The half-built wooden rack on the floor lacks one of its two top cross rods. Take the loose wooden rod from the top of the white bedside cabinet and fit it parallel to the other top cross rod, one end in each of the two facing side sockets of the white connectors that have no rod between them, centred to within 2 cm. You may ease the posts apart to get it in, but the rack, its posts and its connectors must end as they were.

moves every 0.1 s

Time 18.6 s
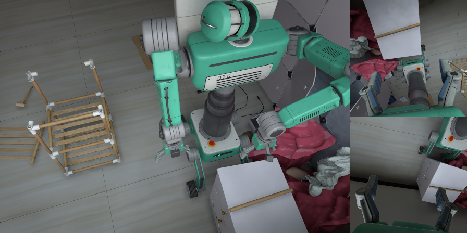C557 R499774381500600500597500526116e491642414 L585771384500600500403500474116e658687415

R501498501 L501499501
R501501501 L501501501
R500508501e500510498 L500508501e500511499
R500516501e500519499 L500516501e499519499
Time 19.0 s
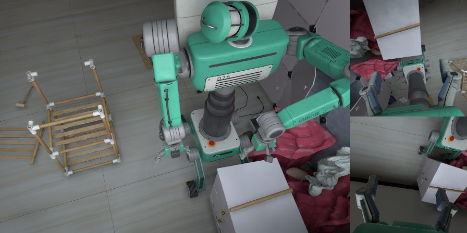C557 R499777381500600500597500526116e491643413 L585774384500600500403500474116e658688415

R500523501e500525497 L500524502e499525499
R501525501e501526493 L501526501e499526498
R501524501e501525494 L501524501e500525498
R501520501e500523498 L501520501e500523499
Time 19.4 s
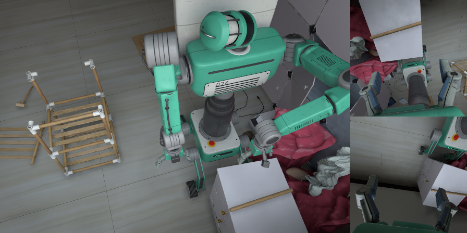C557 R499788381500600500597500526116e491653412 L585785384500600500403500474116e658698414

R500518502e500522500 L500518501e500522500
R500515502e498520503 L500515501e500520501
R501508501e498513504 L501508501e500514501
hold
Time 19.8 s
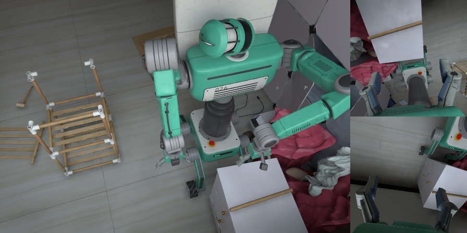C557 R499793381500600500597500526116e491661413 L585790384500600500403500474116e658705415

hold
L500499501
hold
hold
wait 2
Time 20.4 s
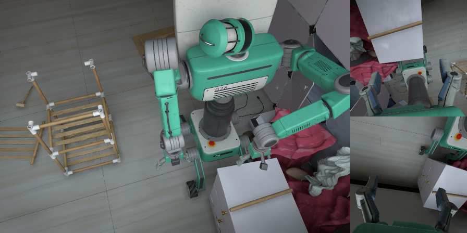C557 R499793381500600500597500526116e491660414 L585790384500600500403500474116e658705415

hold
R500498501
hold
L501499501500500500460
L503503499499496500460
L506509497499490499460
L508515495499485498460
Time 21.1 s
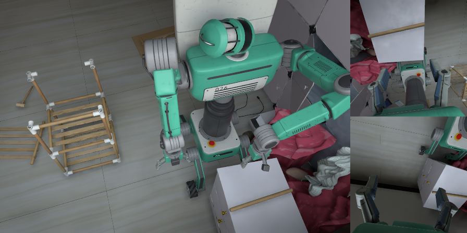C557 R499793381500600500597500526116e491660414 L586793383501600500406501466077e658706415

L509518493498482497460
L510520493498481497470
L511520493498480497500
L511520493498480497500
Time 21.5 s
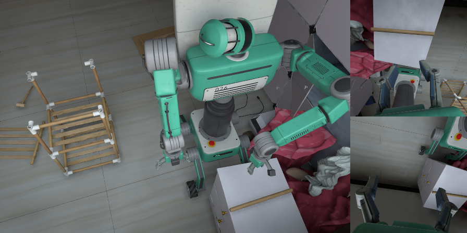C557 R499793381500600500597500526116e491660414 L590802380506600498419504441046e656708413

L510519493498480497500
L510520493498480497500
L511520493498481497500
L511520493498481497500
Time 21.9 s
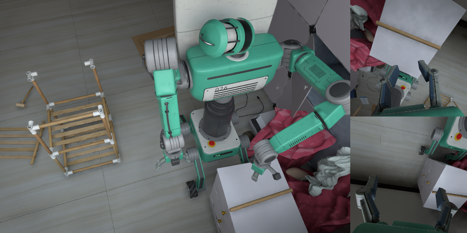C557 R499793381500600500597500526116e491660414 L594809377510599498437505423046e653711411

L511519493498480497500
L510520493498480497500
L510520493498480498500
L511520493498480497500
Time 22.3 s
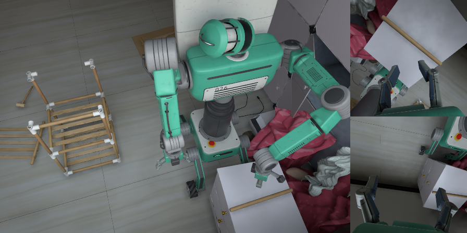C557 R499793381500600500597500526116e491660414 L599819373515599500466505406046e650716409

L511520493498480497500
L510520493498481497500
L510520493498481497500
L511519493498480497500
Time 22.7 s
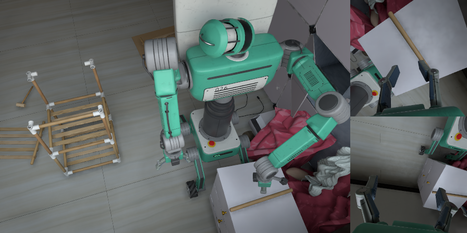C557 R499793381500600500597500526116e491660414 L603828370520598503493504400046e647722407

L510519493498480497500
L510520493498480497500
L510520494498481497500
L509516495498485498500
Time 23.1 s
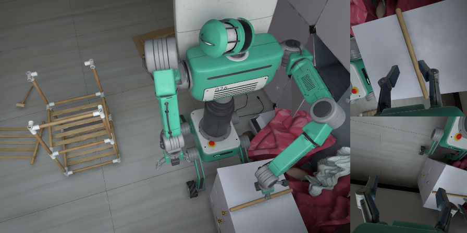C557 R499793381500600500597500526116e491660414 L607837366522597507522502402046e645730406

L506510496498489499500
L504505498499494499500
L502501500499497499500
hold
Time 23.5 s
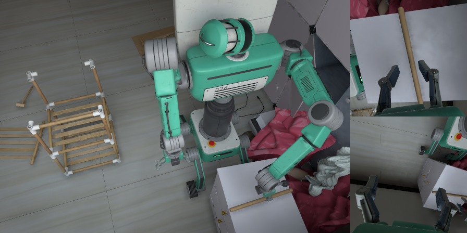C557 R499793381500600500597500526116e491660414 L608840365523597507530500405046e644732405

hold
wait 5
L501498501
L501497501
hold
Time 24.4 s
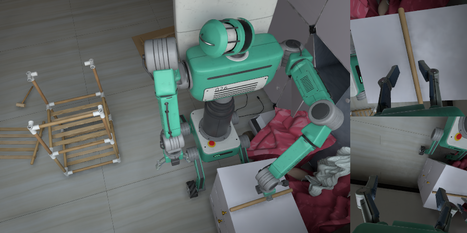C557 R499793381500600500597500526116e491660414 L608839366523597507530500405046e644732405

hold
hold
L502510500e497510499
L503521499e494518498
L504527499e494523498
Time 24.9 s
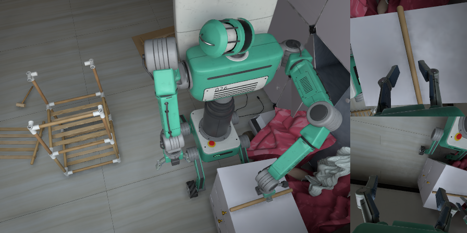C557 R499793382500600500597500526116e491660414 L609842365523597507530500405046e643735405

L504526498e495524499
L503524499e496523500
L501521501e494519500
L500514500
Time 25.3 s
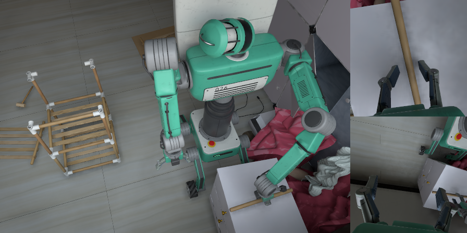C557 R499793381500600500597500526116e491660414 L610854364523597507530500405046e641743405

L500511501
L500505501
L500502501
hold
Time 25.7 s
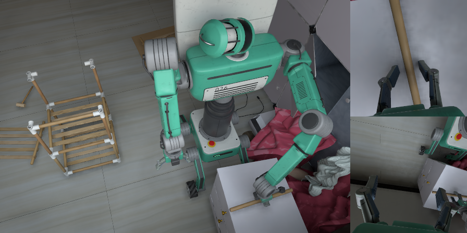C557 R499793381500600500597500526116e491660414 L610858364523597507530500405046e640746405

hold
L501498501500500500460
L501498501500500500460
L500499501500499500460
L500499501
hold
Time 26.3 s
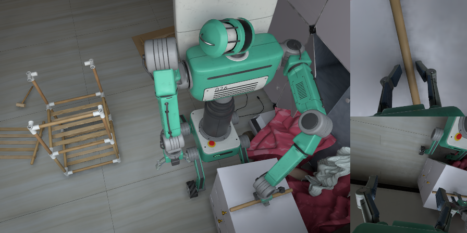C557 R499793381500600500597500526116e491660414 L610858364523597507531500405023e640747405

L501498501500500501465
hold
hold
hold
hold
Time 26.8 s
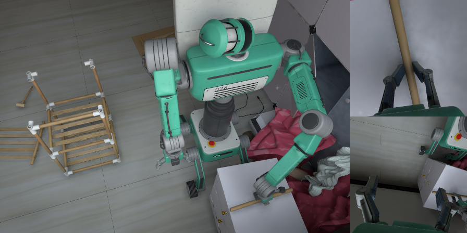C557 R499793381500600500597500526116e491660414 L610858364523597508531500405019e641747405

R513499502503503499460 L500485501
R526499503507506498460 L500471501
R537500503511509497460 L501458500
R543500504513511496500 L503454501
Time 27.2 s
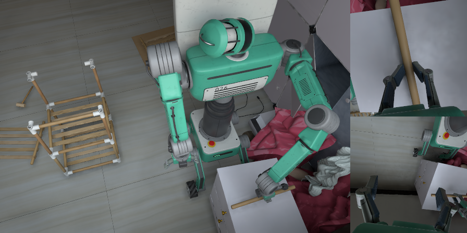C557 R510794382504599511599495516109e493662410 L610846365522597507530500405019e643738405

R546500504514511495500 L505455501500502500500
R547500504514511494460 L509460503501505500500
R547500504514512494476 L512467505501510500500
R547500504514512494500 L517473506501514501500
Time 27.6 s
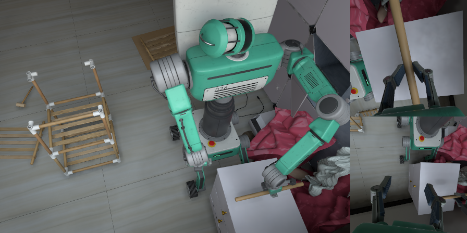C557 R527794383512595527599487500076e496668402 L613832365523597506523500403019e649725407

R547500504514512495500 L520478507501516501500
R547500504514512495500 L523481507500517502500
R547500504514512495500 L523482507500517502500
R547500504514512494500 L523482507501517501500
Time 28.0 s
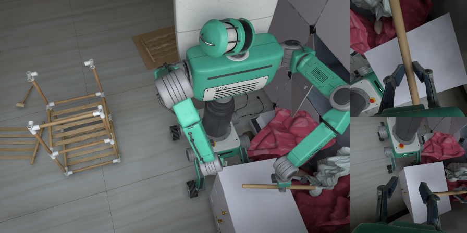C557 R549795385526586545596483478051e500676394 L623823368521598500496501400019e660717411

R547500504513512494500 L522482507501517501500
R547500503513512495500 L522483508501517501500
R547500503514512495500 L523482508500517502500
R547500503514512495500 L523482508501517502500
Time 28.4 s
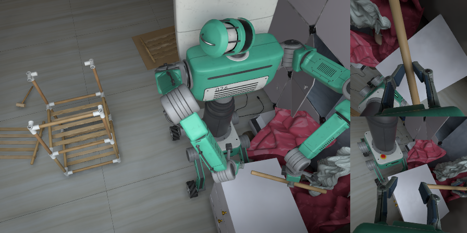C557 R568795385540574555589483459051e504686386 L632816371518598496471501404019e670711417

R546500503514512495500 L523482507501517501500e522488517
R546500504514512494500 L522482507500517501500
R546500503513513494500 L522482507500517501500
R546500503513513495500 L522482507501517501500
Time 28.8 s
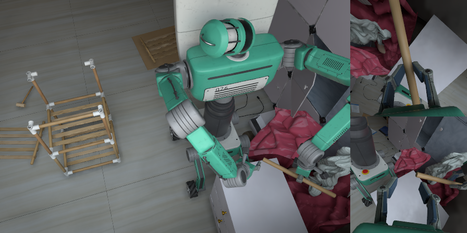C557 R588796386554559560580487441051e509697379 L642809373515599492448501415019e681706425

R547500503514512495500 L522482507501517501500
R546500503514512495500 L522482508501517502500
R546500502514513495500 L522482507500517502500
R544500502513512495500 L520483507500516501500
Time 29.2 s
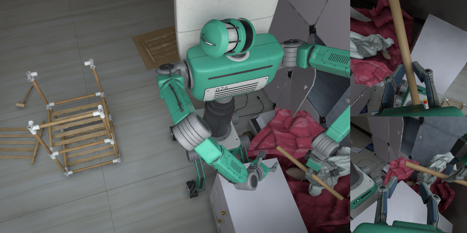C557 R607796387567542560568496427051e514710375 L651803376510599489429500430019e691704435

R535501502510510496500 L516485506500513500500
R524500501507508497500 L511489505501509500500
R512499500 L505493503501505500500
hold
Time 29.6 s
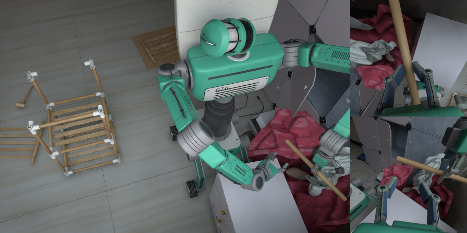C557 R616796387574535558562500421051e518718373 L656799378508599489421500439019e696703441

R499499500500500499500 L499498500
R498499501
hold
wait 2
R498497501
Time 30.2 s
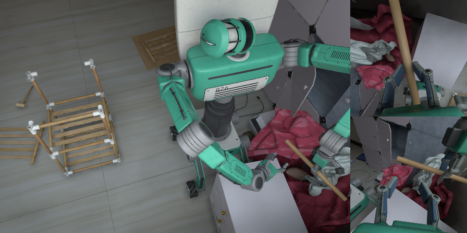C557 R616796388574534558562500421051e517718373 L656799377508599489421500439019e696703441

L498498501
hold
R499498501
L499498500
hold
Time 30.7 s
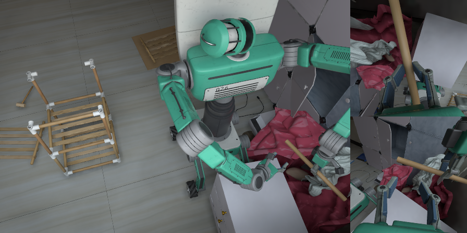C557 R616796388574534558562500421051e517718373 L655799377508599489421500439019e696703441

B497499497
B489496489
B477492478
B465488467
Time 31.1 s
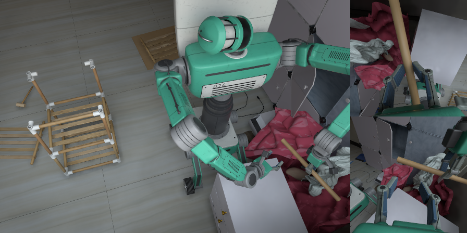C557 R609796391576535555558500419051e511718379 L648800379507599489418500442019e692703441

B454484456
B446482448
B440481442
B436481439
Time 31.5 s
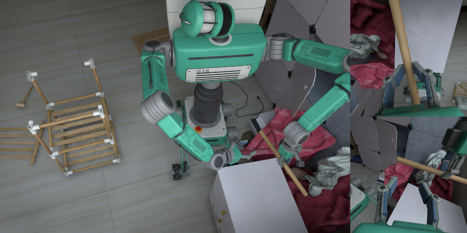C557 R581796405584534542545500411051e485718406 L617799387506599488411500455019e673703441

B436481439
B438482441
B444483446
B452485453
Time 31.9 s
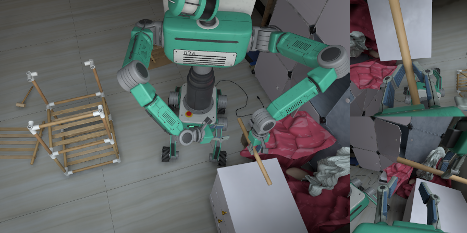C557 R555796426590534528530500405051e460718443 L588799402504599487404500470019e652703447

B462487463
B473490474
L502500500500500501500 B486495486
B496498493
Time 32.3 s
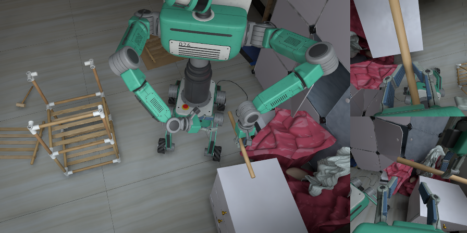C557 R546796435591534522523499403051e450718462 L577799409503599486403500477019e642703450

B501497493
B502493486
L498497502 B502489479
B501485471
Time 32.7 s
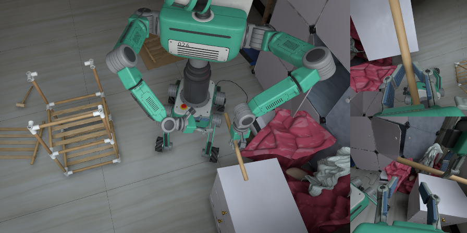C557 R539796434592535518519500402051e445718465 L569800407502599487402499481019e636703446

B502481464
B502478456
B502476450
B502473444
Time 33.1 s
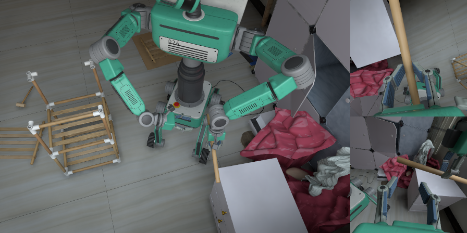C557 R514796436594534505506500400051e427718478 L541799405500599487400500495019e614703436

B502470438
B502468432
B502466428
B502463424
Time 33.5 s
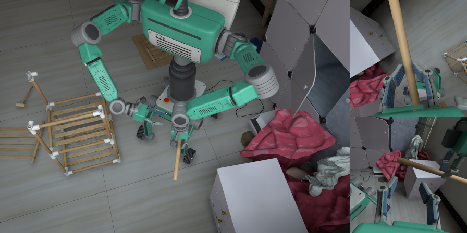C557 R480796444593534487486500401051e404718502 L500799409498599487401500514019e579703424

B502461420
B502460417
B502459415
B502458413
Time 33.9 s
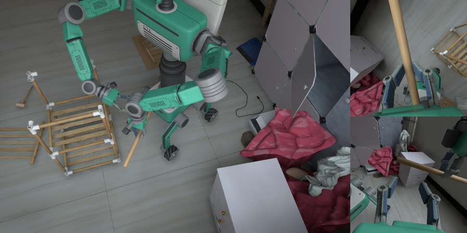C557 R442796463587534465463500407051e382718537 L452800424495599488407500538019e534703420

B502457412
B502457412
B502458412
B502459413
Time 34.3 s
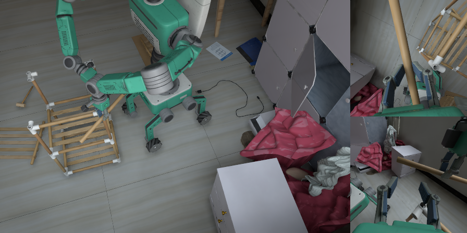C557 R411796488577534446443500418051e368718579 L413799448492599489418500557019e485703428

B502459415
B502460418
B502461421
B502463424
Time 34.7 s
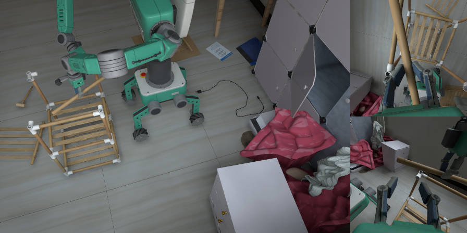C557 R383796527560534428423500436051e365718621 L374799487490599492436500577019e443703445

B502465428
B502468433
B502471438
B502473444
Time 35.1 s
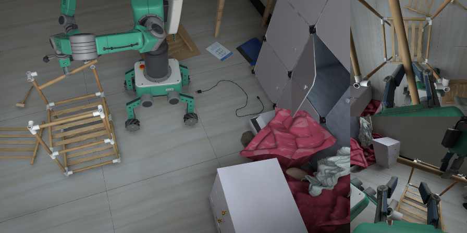C557 R369796558545534418412500452051e370718654 L353799521488599494452500588019e412703467

B502476450
B502479457
B502483463
B502486471
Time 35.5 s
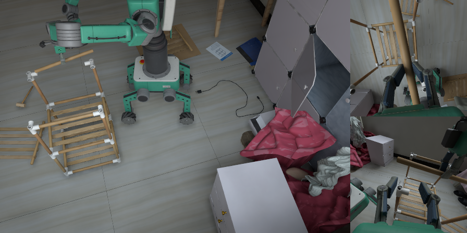C557 R365796577536534413408500462051e377718676 L344799542487599495462500592019e395703485

B501489478
B500493486
B500497493
hold
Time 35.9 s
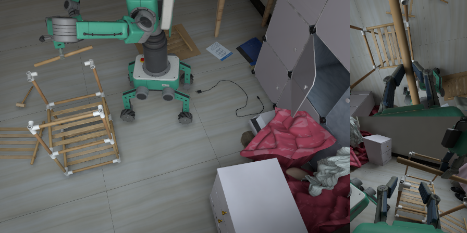C557 R363796585532534412406500466051e380718683 L341799551487599496466500594019e389703492

hold
hold
hold
hold
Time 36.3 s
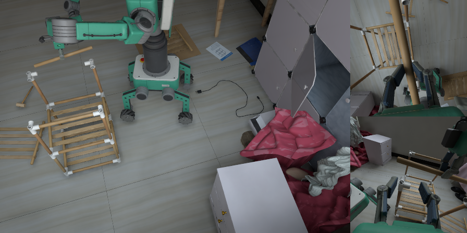C557 R363796585532534412406500466051e380718683 L341799551487599496466499594019e389703492

R504510500500501500500 L501504502
R507523499 L500511503500501500500
R509535499500502500500 L499518504500502500500
R510540498500503500500 L499521505500502501500
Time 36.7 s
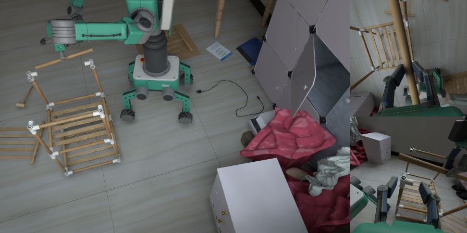C557 R366807584530535411405500468051e379725683 L341805552487599496468500595019e387705493

R512544498500503500500 L500523505499502501500
R512543497500503500500 L499523505
R511540493 L499522504500502500500
R511534487500502500500 L499521504500502500500
